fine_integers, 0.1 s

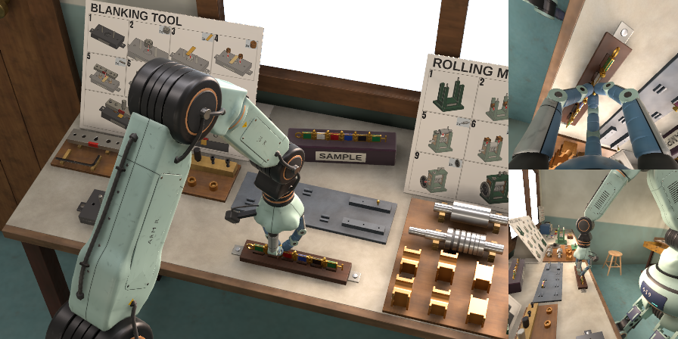R 377 -198 849, 0 1 -100, 99 -14 0, 3, tips 0 -8 146, 9 5 146, -9 5 146. Camera -641 -396 2171, 67 16 -73, 18 -98 -5
37663,-19777,84871,-23668,-20592,-62,350,0,-845,14600,891,521,14630,-916,508,14640

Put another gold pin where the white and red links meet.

37670,-19782,84816,-23667,-20589,-66,377,0,-843,14561,862,538,14575,-919,548,14607
